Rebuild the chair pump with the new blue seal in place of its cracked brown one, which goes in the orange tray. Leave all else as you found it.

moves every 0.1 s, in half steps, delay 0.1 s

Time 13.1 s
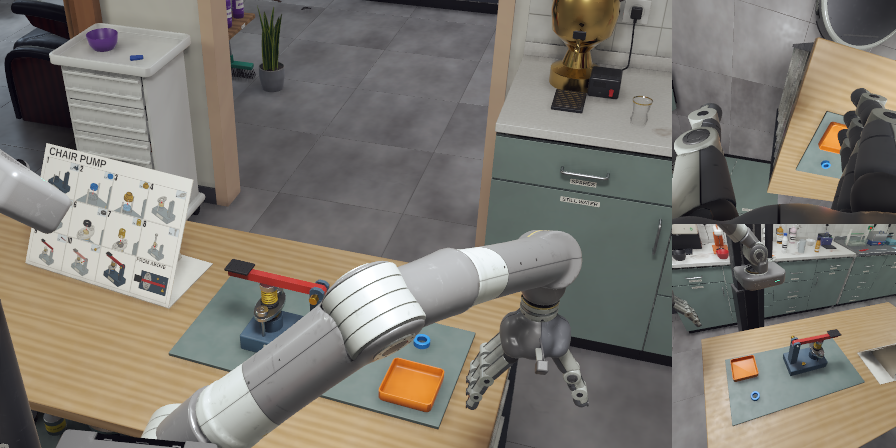C533 R579764527500600500401500514152t500408676i530590678m500590678r470590678e510667462

hold
Ri500503499r500503499
Ri500513494r500513494
Ri500520490r500520490
Ri500528483r500528483
Ri500521485r500521485
Ri500511491r500511491
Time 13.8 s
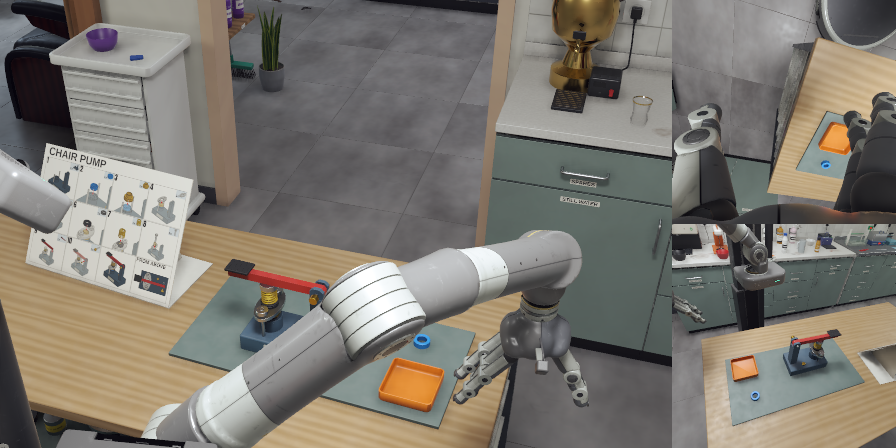C533 R579764527500600500401500514152t500407676i530616665m500590678r470616665e510667462

Ri500505496r500505496
hold
Rt500501500i500507494m500499500r500507494
R500482500t500509500m500491500
R500456500t500512500m500488500
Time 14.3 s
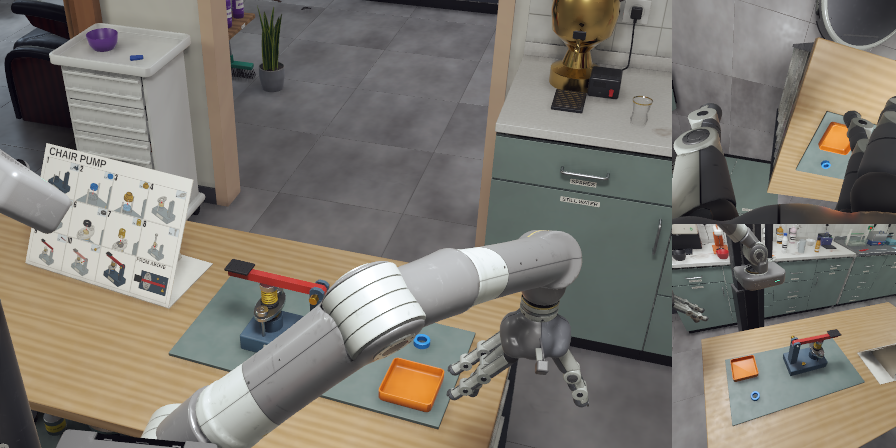C533 R579764527500600500401500514152t500408676i530623659m500589678r470623659e510667462

R498442499t500511499m500489499
R497446501t500509499m500490499
R500464500t500507500m500489500
Rt500507500m500488500
Rt500507500m500488500
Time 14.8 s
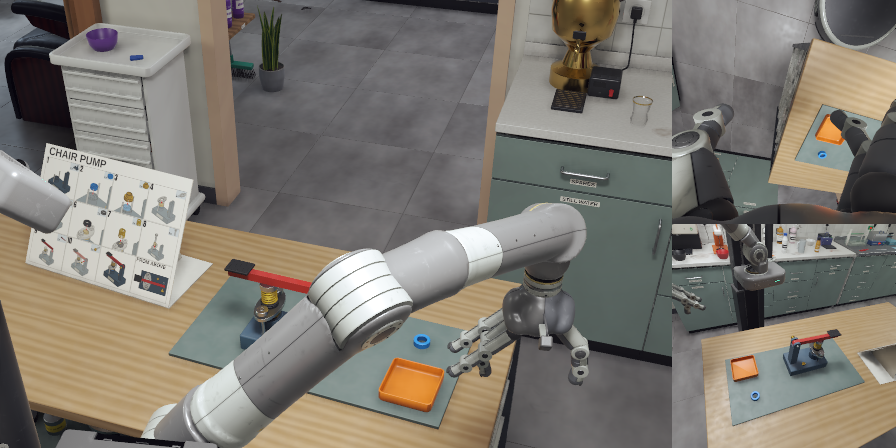C533 R579752527500600500401500514123t500424676i530625657m500570678r470625657e506664463

Rt500507500m500488500
Rt500508500m500488500
Rt500508499m500488500
Rt500509499m500488497
R499500502t500509500m500488492
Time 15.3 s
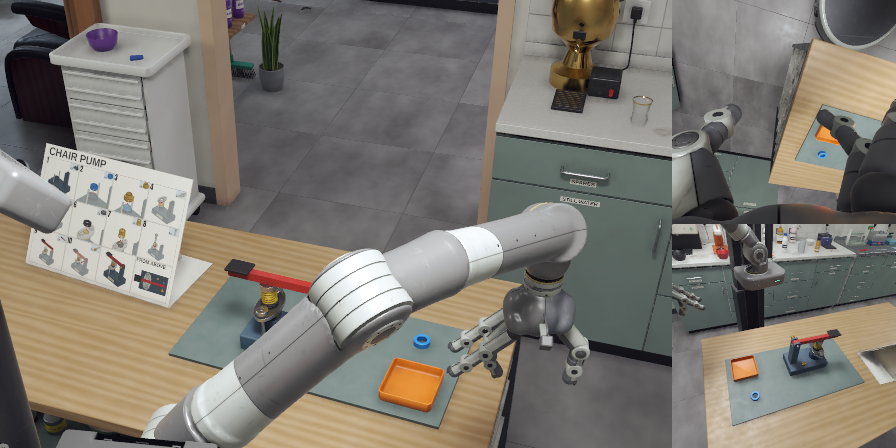C533 R579752527500600500401500514090t500436676i530625657m500549677r470625657e506664463

R497500503t500509500m500487486
R495500507t500510500m500488485
R492500510t500510500m500489490
R488502515498498499500t500510497m500496496
R484502519497498501500t500512490m500496499
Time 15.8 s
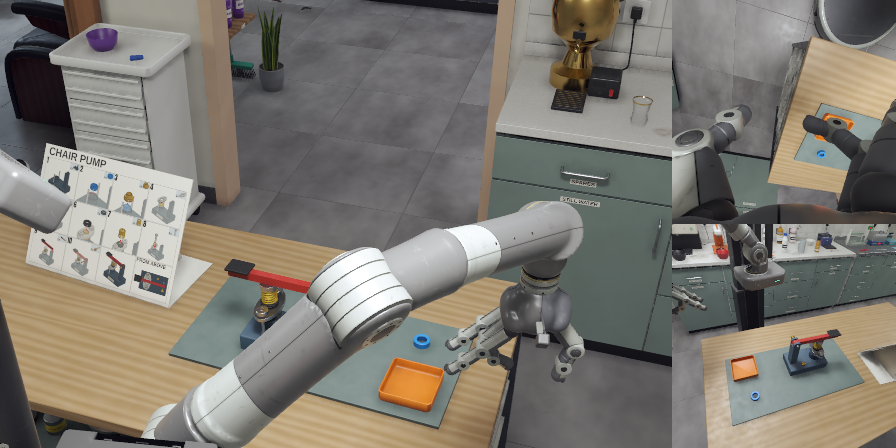C533 R577752528500600500401500514060t500448676i530625657m500531660r470625657e505663463

R480502524497498501500t500512486m500497500e495494519
R476504529497498501500t500512485e490492524
R470504531497498501500t500511490e488492525
R467504534496498499500t500508495e488490525
R464504535496498499500t500501504i500499501m500492497r500499501e485490526
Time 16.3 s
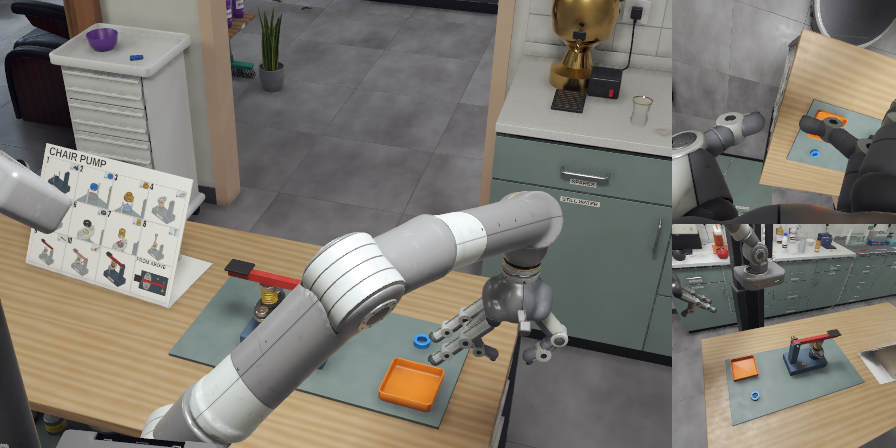C533 R570753537500600497401500511037t500468657i530625657m500528660r470625657e503661470

R461504538497496501500t500493505i500499500m500499500r500499500e484490530
R456504541496496500500t500499500e480488533
R452504541t500510495m500494498e479486532
R449502542496498500500t500520490i500499500m500480490r500499500e477488532
R445502541496498500500t500503499i500503497m500503501r500503497e473488535
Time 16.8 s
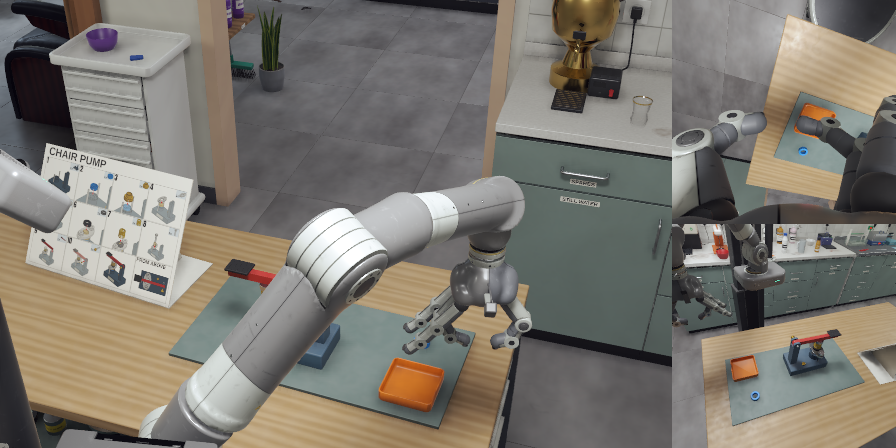C533 R559755547500600493400500509028t500470658i530619662m500522658r470619662e499659477

R443504542496498499500i500503497r500503497e470486533
R441502541496498499500e469486531
R438500538496498499500t500496501e467486530
R436500537498498499500e463484528
R432500536498498499500e461486528
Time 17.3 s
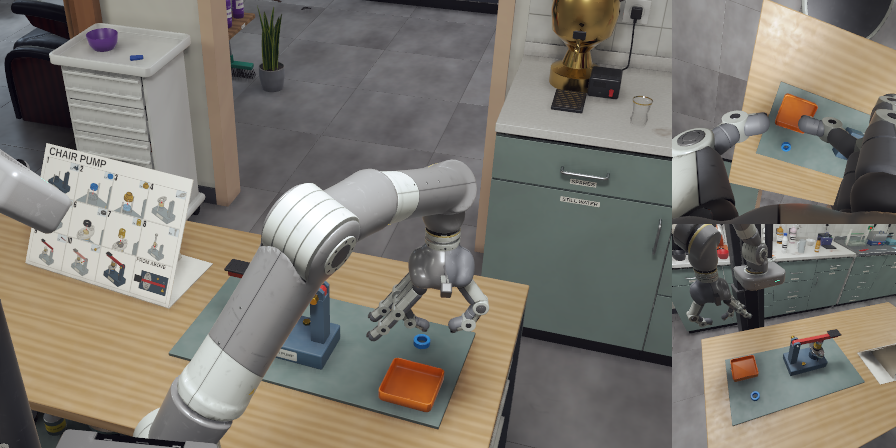C533 R540755559501599490400502507033t500471658i530616665m500527660r470616665e488654488

R430498535499498497500e458486524
R432498531499498497500e457486522
R431496529498500499500e458486520
R431496527499500497500e457486515
R431496522e457486511
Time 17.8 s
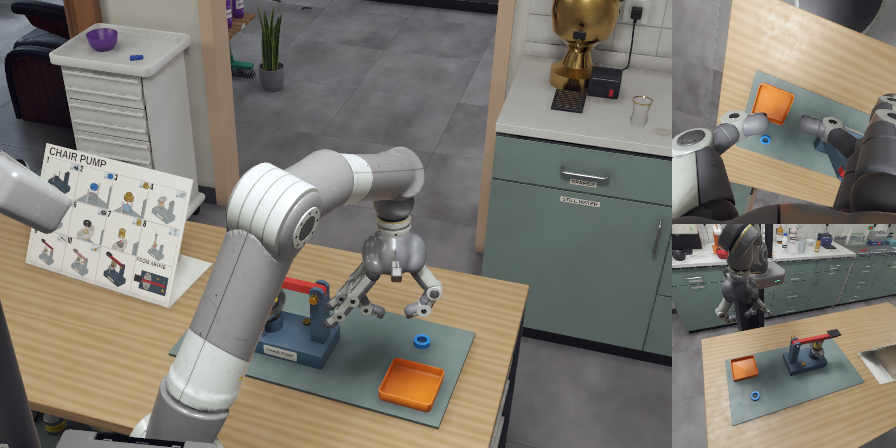C533 R523755567504599488400504506034t500470658i530616665m500527660r470616665e479651493

R429494521501500498500e456488508
R429494517e457488506
R429494515503502499500e456488502
R432494514e458488498
R434494510502502501500e461490495
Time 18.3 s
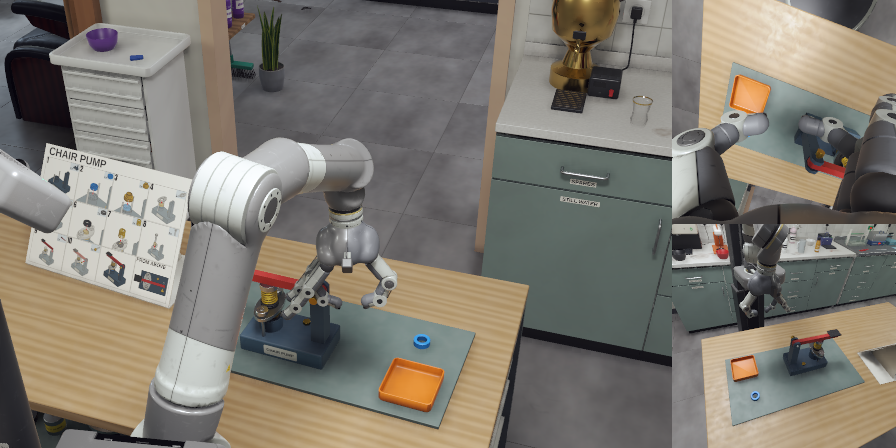C533 R503753572506599489400507507034t500470658i530616665m500527660r470616665e466647495

R434492508502502501500e462490492
R438492505504500500500e466490489
R440492504504502500500e467490487
R442494501504502501500e470492488
R444494501504502501500e474494485
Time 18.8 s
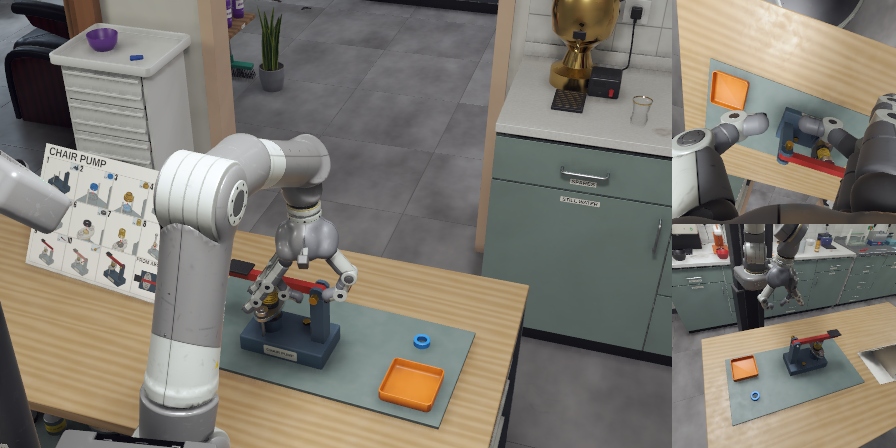C533 R484751574506600493401506509034t500470658i530616665m500527660r470616665e454644492

R449494499504502501500e476494484
R451494498503502503500e478494485
R452494496503502503500e481494484
R455494495503502503500e483494483
R458494496503502503500e485496483
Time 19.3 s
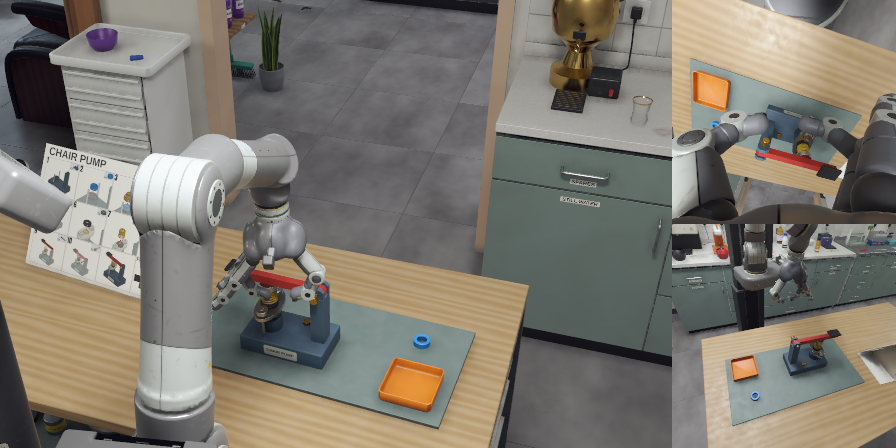C533 R471750573504600496401505511034t500470658i530616665m500527660r470616665e449643488

R463496496503502503500e487496484
R467496496
R470494495503502503500
R472496495
R476498495
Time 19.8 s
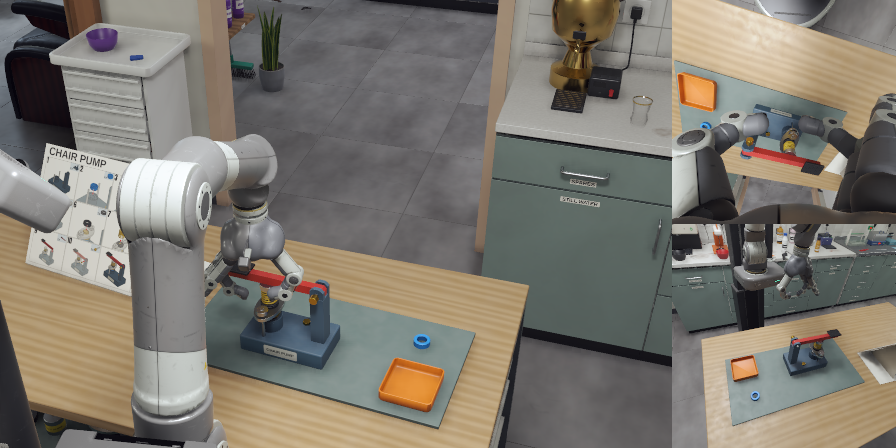C533 R462748572502600498401502513034t500470658i530616665m500527660r470616665e446641484

R480498496501500503500
R484498496503500503500
R488498497
R492498499
R496500500
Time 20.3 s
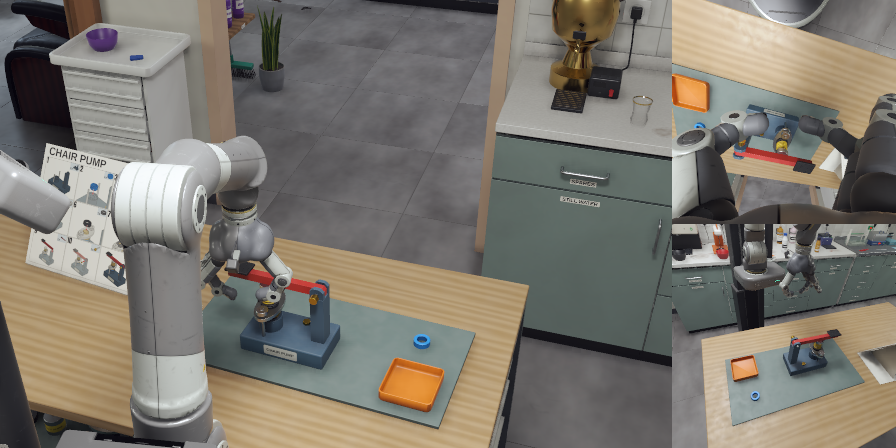C533 R457748571500600500401500513034t500470658i530616665m500527660r470616665e445641481

hold
hold
hold
R521504519503506508500
R543508538504510517500
R564514555506512524500e523514561
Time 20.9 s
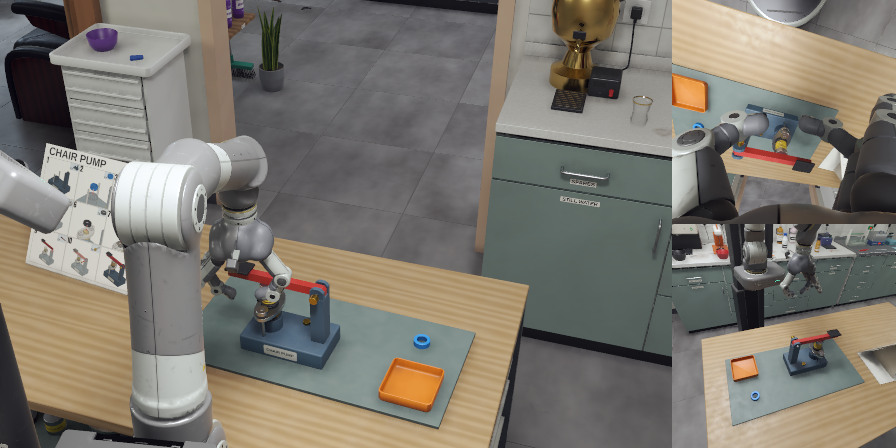C533 R459748574496600501401496516034t500470658i530616665m500528660r470616665e447642485

R573516565508514529500
R574516568509514532500
R579516568509516532500
R578516565510516530500
R569514560509514525500
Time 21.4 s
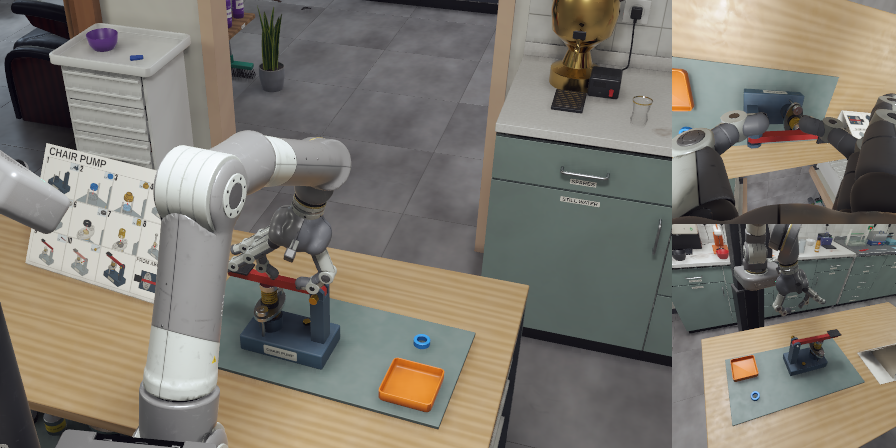C533 R477752590472596508408471527034t500470658i530616665m500528660r470616665e456648503

R551510546507510520500
R533508530506508513500
R516504515504504506500
hold
hold
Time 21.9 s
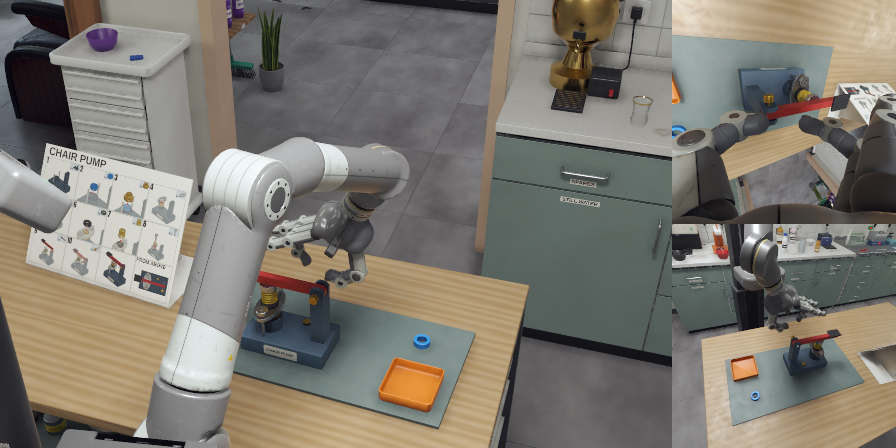C533 R489755601458589516417455532034t500470658i530616665m500528660r470616665e468656514

hold
R502528501
R504556501500502500500
R506562502
R504550501500502500500
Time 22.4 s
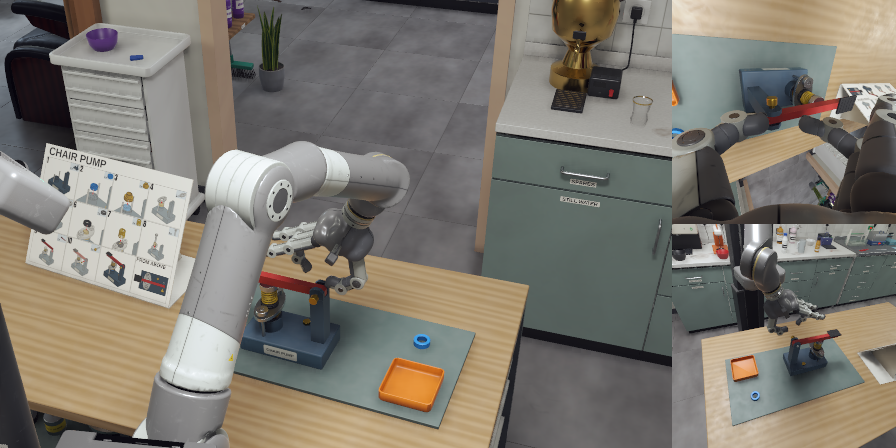C533 R489763602458589516417455533034t500470658i530616665m500528660r470616665e470658517

R503528499
hold
hold
hold
R490518503t500505500i500509492m500496500r500509492
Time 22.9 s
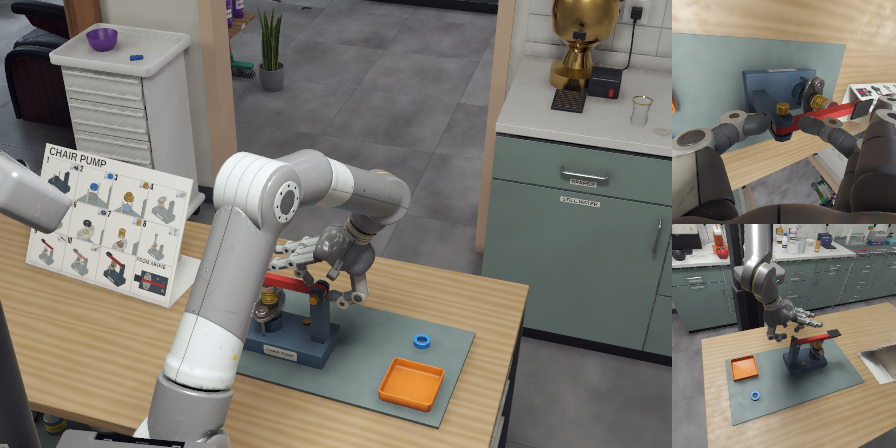C533 R490768602458589517417455533034t500470658i530616665m500528660r470616665e471659518

R483536506t500506500m500495500
R482536508m500495500
R487526506m500495500
R493512502t500502500m500495500
Rt500502500m500495500
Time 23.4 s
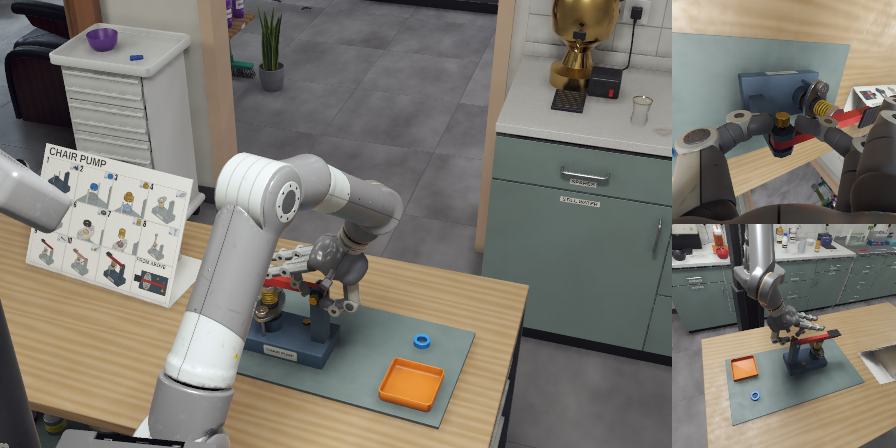C533 R486775603458589517417455533023t500476658i530620661m500522660r470620661e471661520

Rt500503500m500495500
R500500500t500504500m500495500
Rt500504500m500495500
Rt500500499m500499499
Rt500502498i500503497m500495497r500503497
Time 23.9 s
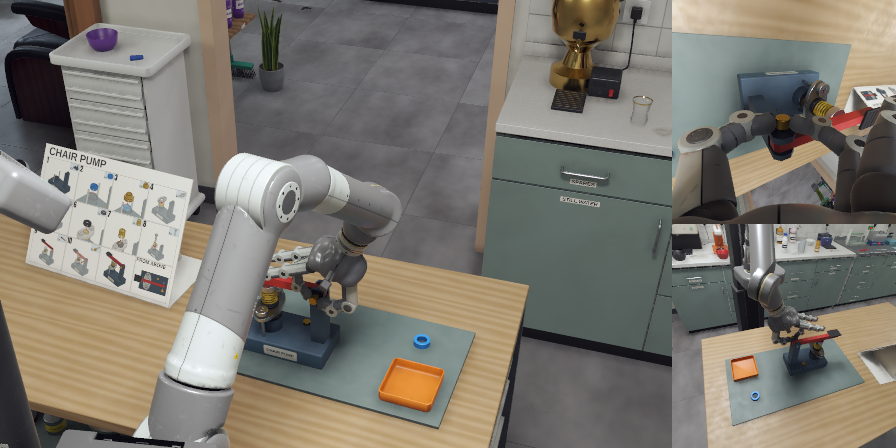C533 R486775603458589517417455533013t500479658i530620661m500516661r470620661e471661520

R499500497t500505497i500499501m500490494r500499501
R496500490t500507496i500495504m500487493r500495504
R490500477i500493505r500493505
R485500462t500508496i500493505m500487494r500493505
R482498454i500496503r500496503
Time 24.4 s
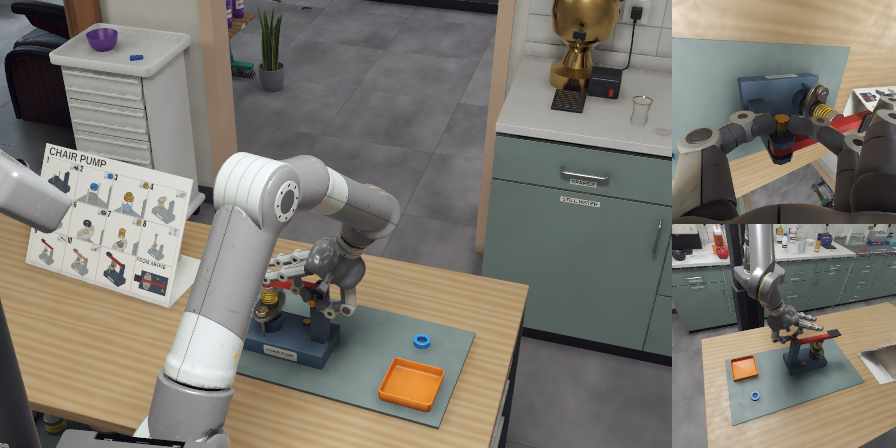C533 R484775600458589517417455533011t500479657i530611668m500514659r470611668e470658517

R476490458
R467486470497500497500i500501499r500501499
R441500498493498491500
R413516524490498487500
R401530534488498487500i500497502r500497502e448504529
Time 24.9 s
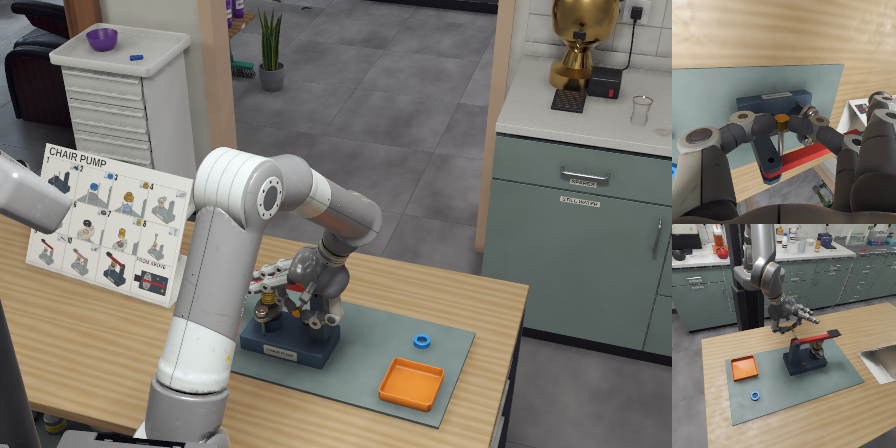C533 R476774592461591515416458534011t500479657i530608670m500513660r470608670e464654512

R403536533489500485500i500495503r500495503e445510536
R404538531489500485500
R404538531491498486500
R403538533491498484500
R406538532491500484500i500498501r500498501
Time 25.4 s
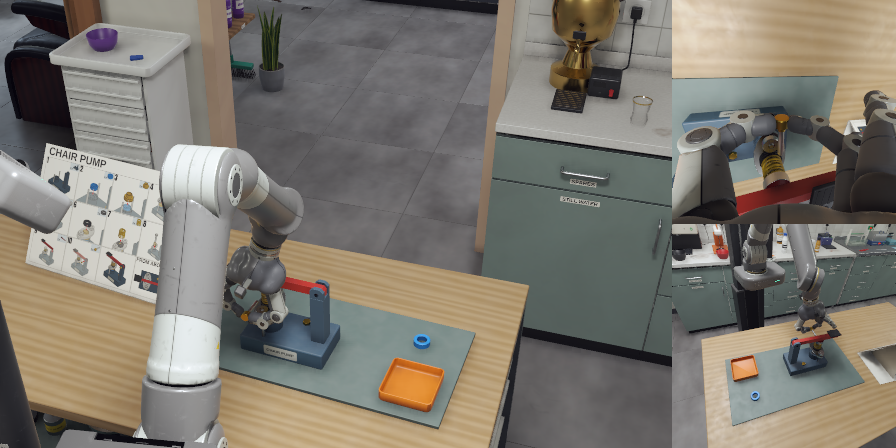C533 R446785602475597504410476537011t500479657i530603673m500513660r470603673e446658524

R406540532491500486500
R410546531490498487500
R423564526492498488500
R441578520495500491500i500498501r500498501e449554548
R466578510498500495500
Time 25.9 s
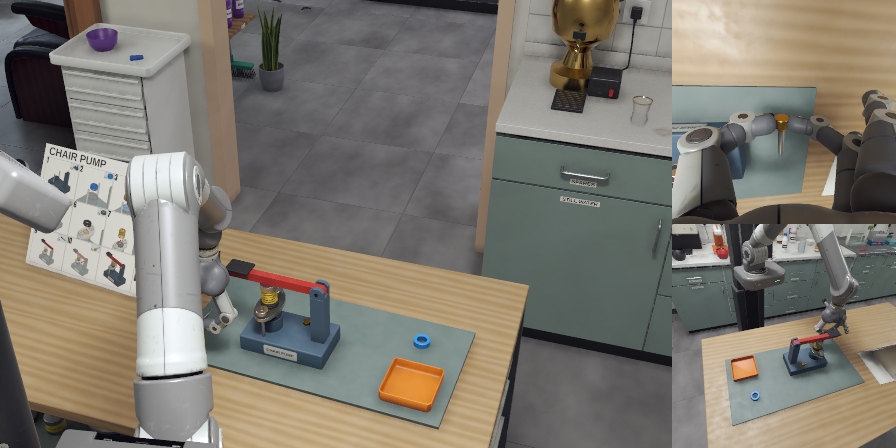C533 R422800610488599494408491538011t500479657i530602674m500513660r470602674e430672538

R488570504
R497550501
R501528498
R501512498
hold
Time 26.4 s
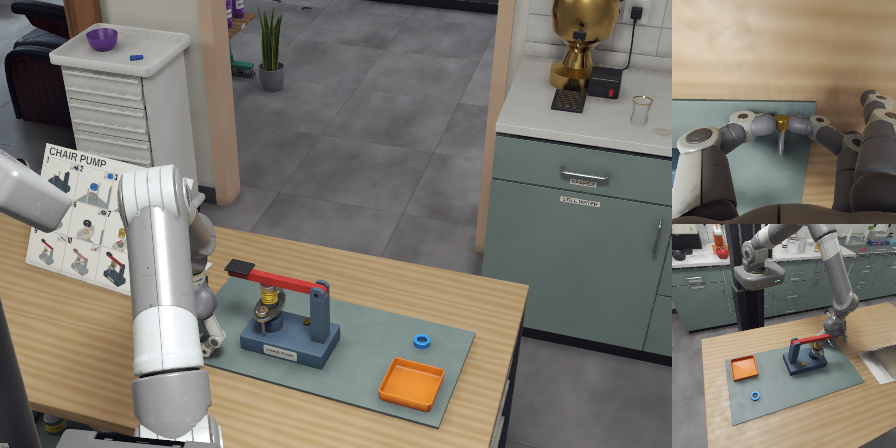C533 R419814611490599493408493538011t500479657i530600674m500513660r470600674e428678543

hold
R502500501t500506497i500499500m500490495r500499500
R502498501t500502499m500497498
Rt500499500i500501500m500501500r500501500
R500492500t500498500i500501500m500502500r500501500
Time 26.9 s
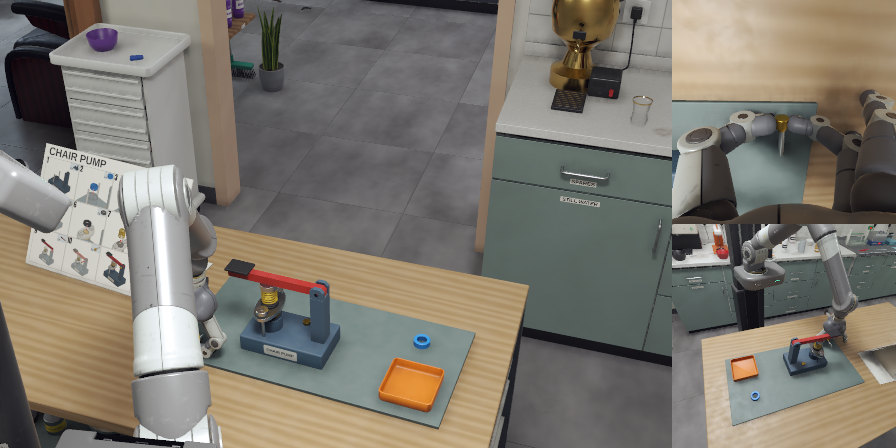C533 R419814611490599493408493538011t500479657i530599675m500514660r470599675e428678543

R500468500t500496500m500502500
R500442500t500495500m500504500
R501420498t500491500i500512493m500512500r500512493
R500406500t500494500i500514491r500514491
R500400500i500512492r500512492
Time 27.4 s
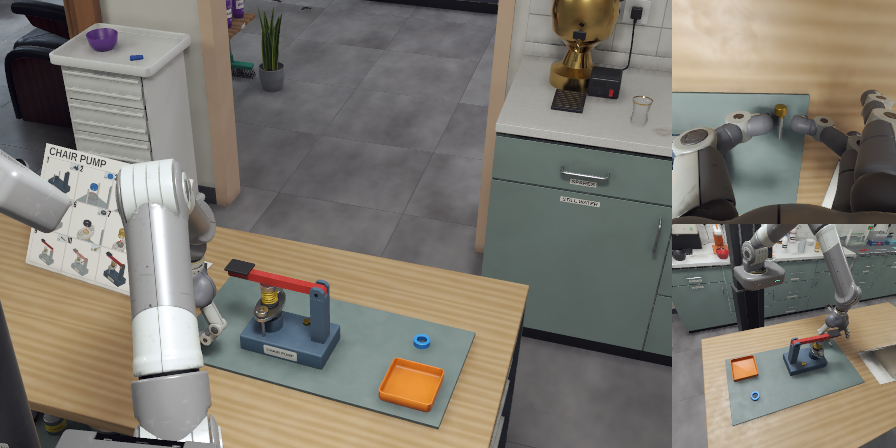C533 R419802611490599494408493538023t500474657i530603673m500520660r470603673e429672538

R502400501498502499500i500509493r500509493e498464461
R514408503498514499500i500510492r500510492e499470465
R524420505501524498500t500500501i500510492r500510492
R532442506501530498500
R534460507499534497500
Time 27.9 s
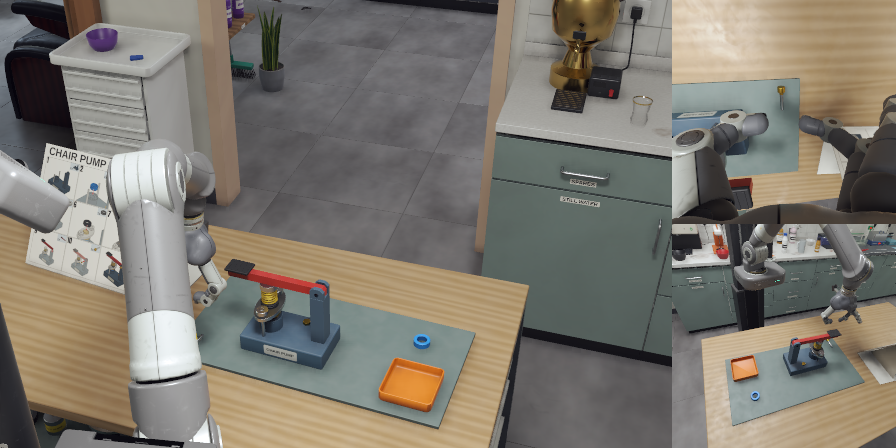C533 R422776611490599496412493547034t500470657i530621660m500528660r470621660e430661527

R536474508499536497500
R536482508501534498500
R535488505501534498500
R534490507501534498500
R534492507501534498500
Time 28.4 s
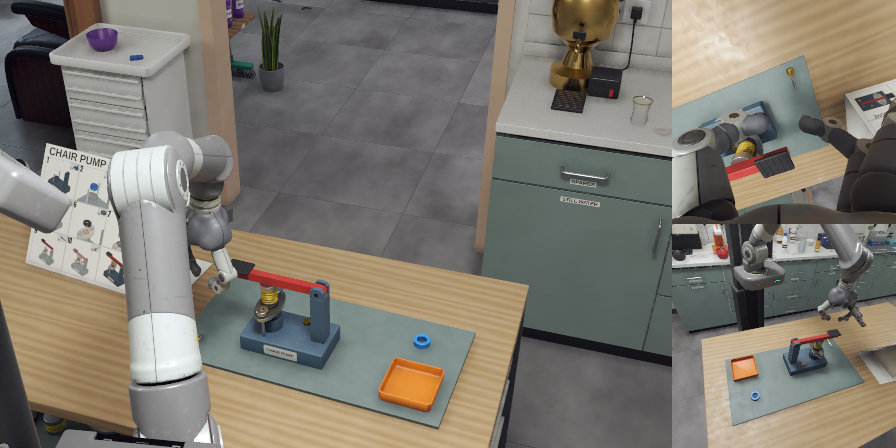C533 R432769613491600499432494573034t500470658i530624658m500528660r470624658e432659524

R536492508501534496500
R536492508501534496500
R534492507501534498500
R534492507501534498500
R536492508501534496500
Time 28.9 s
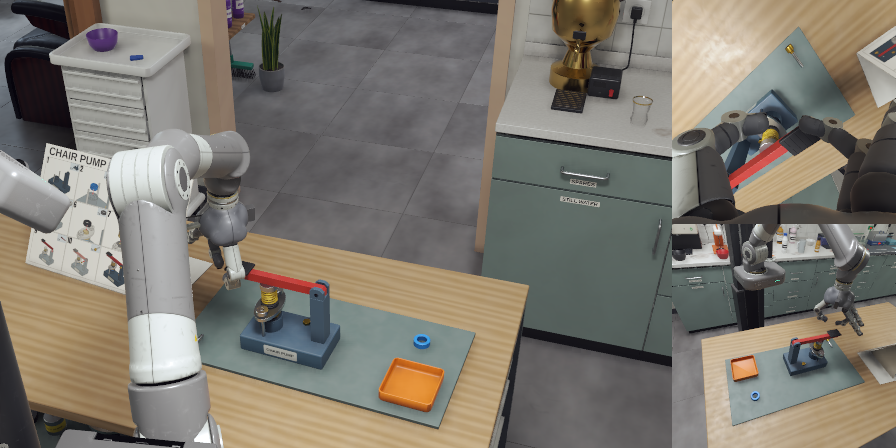C533 R442767615493600503460495592034t500470658i530624658m500528660r470624658e432659524

R536492506503534497500
R534492507503534499500
R534492507501534498500
R536494508501534496500e489506506
R534496507501534496500
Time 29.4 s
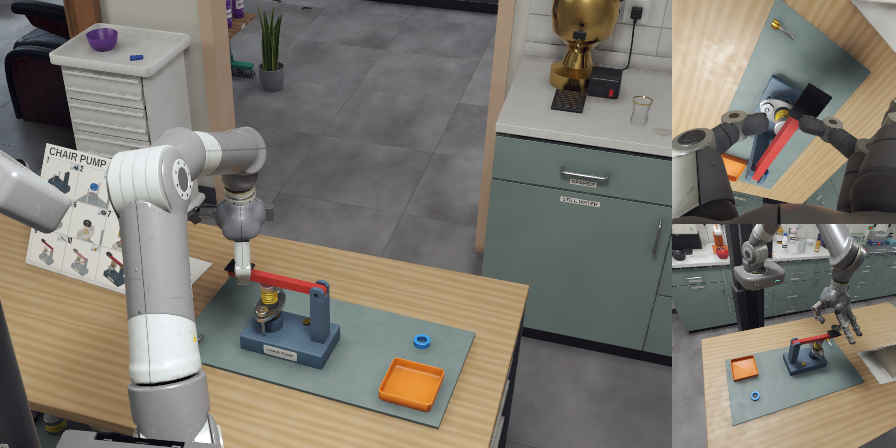C533 R452764617497600506493494600034t500470658i530624658m500528660r470624658e432659524

R534496507501534498500
R536498508501534498500
R536504508501534496500
R528516505501530496500
R522524504501524498500
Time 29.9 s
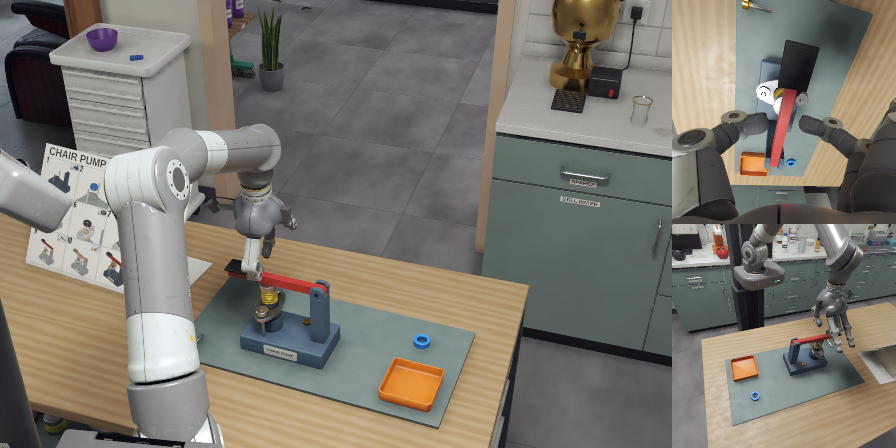C533 R462765620502600507529493595034t500470658i530624658m500528660r470624658e430662528

R514518503500514500500
hold
hold
hold
R500518500t500504500m500496500
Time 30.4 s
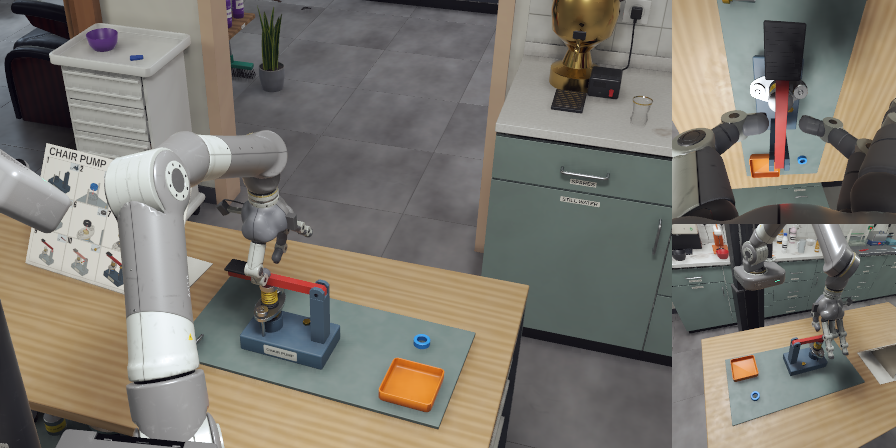C533 R465768620503600507537493593034t500470658i530624658m500528660r470624658e430663529

R501536498t500505500m500495500
R501536498t500505500m500495500
R501524498m500495500
R501514498t500503500m500495500
Rt500503500m500495500
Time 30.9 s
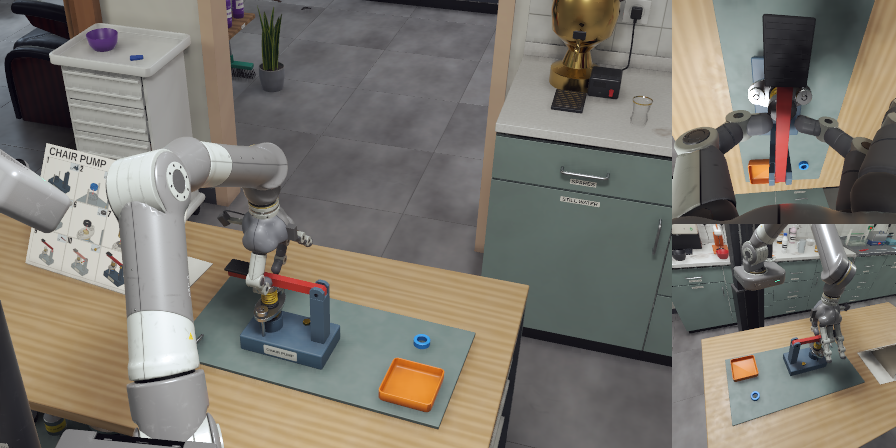C533 R465775620503600507537493593023t500475658i530624658m500521660r470624658e430665531

Rt500503500m500495500
Rt500504500m500495500
Rt500504500m500495500
Rt500504500m500500499
Rt500501498m500496498
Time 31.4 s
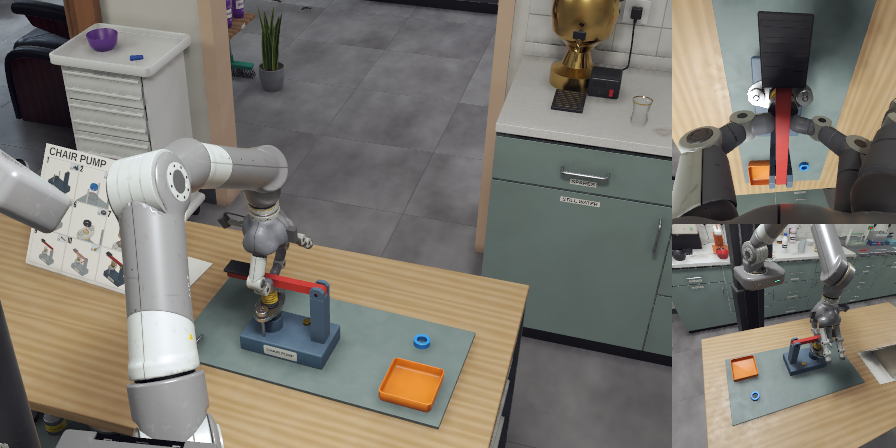C533 R465775620503600507537492593013t500479659i530624658m500516660r470624658e430665531

Rt500505496i500497503m500489494r500497503
Rt500509494i500493506m500482490r500493506
R500496500t500510494i500492507m500482490r500492507
R500486500t500512494i500492506m500482490r500492506
R500474500i500492506r500492506
